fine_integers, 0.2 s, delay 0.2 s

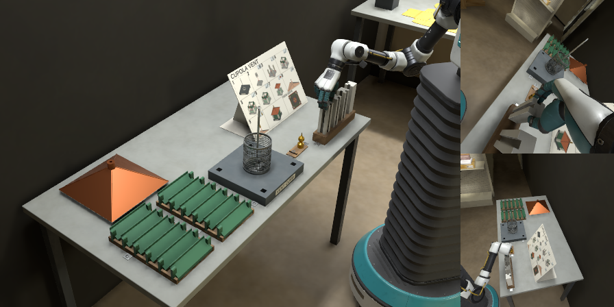R 418 -267 168, 0 -1 -100, 76 65 -1, 33, tips 15 23 124, 24 70 125, 7 70 125, -10 40 62, -21 40 56. Base. Camera 1185 1420 1222, -18 -79 -58, -98 21 1
41766,-26725,16779,-13232,-28486,136,3274,1518,2268,12424,2361,7048,12506,671,7037,12521,-974,4002,6171,-2070,3959,5550,0,0,0

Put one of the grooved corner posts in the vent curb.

41828,-26688,20376,-13230,-28493,133,1782,1614,4251,11926,2256,6012,12235,623,5939,12177,-969,4047,5753,-2069,3977,5312,7,6,2
